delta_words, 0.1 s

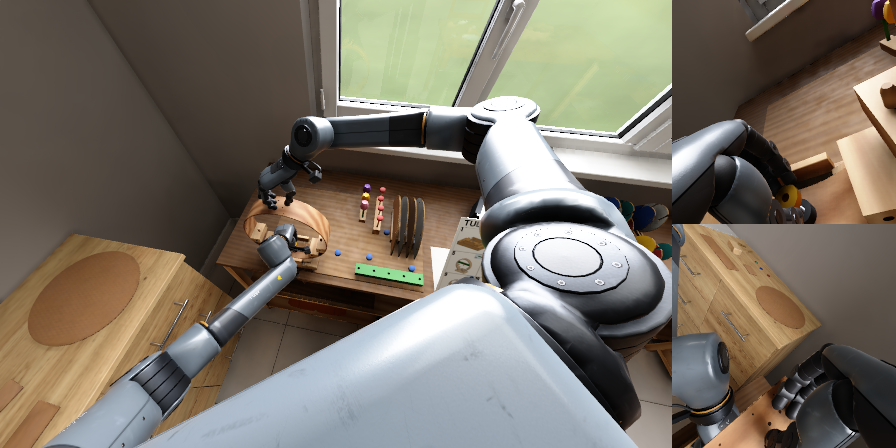R -158 488 404, -2 100 0, -99 -2 -16, 19, tips 17 28 123, 25 64 125, 6 65 124, -14 66 121. L -160 731 411, 5 99 10, 12 9 -99, 20, tips 16 -26 123, 25 -63 124, 6 -63 125, -14 -42 56. Base. Head -25 56. Camera 818, 0 83 56, 100 0 0

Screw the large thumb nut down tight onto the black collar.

R right 2 down 10 tipright 1 open 2t500500500i500505500m500501501r500500500 L down 3 tipaway 1 close 15t501490498i500505499m500504498r500500500 B500500500
